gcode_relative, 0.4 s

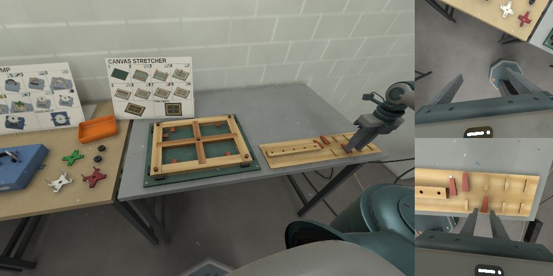R 278 -780 38, 0 0 -100, -34 -94 0, 35. L 340 432 302, 0 0 -100, 28 -96 0, 128. Base. Head -25 46. Camera 125 -35 566, 63 -29 -72, -42 -91 0

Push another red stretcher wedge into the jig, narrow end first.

T1 G91 G1 X0.1 Y0.6 Z-18.7
